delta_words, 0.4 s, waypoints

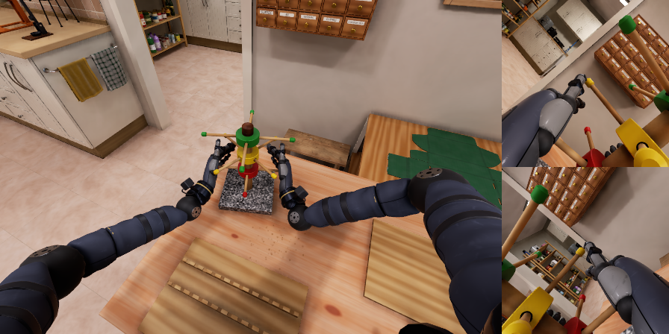R 35 504 505, -84 -8 54, 54 -16 82, 0, tips 56 103 76, 21 105 125, 4 107 125, -13 107 122, -32 101 104. L -43 504 512, 92 -8 38, 38 16 -91, 0, tips 56 -104 75, 21 -106 124, 4 -106 126, -12 -107 122, -32 -102 104. Base. Head -10 47. Camera 643, 0 73 68, 100 0 0

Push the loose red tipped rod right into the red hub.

R left 15 up 2 tipaway 0t500501499i500502500m500500500r500500500l500502499 L right 10 up 1 near 2 tipaway 0t500500500i499500500m500500500r500500500l500499500 B500500500
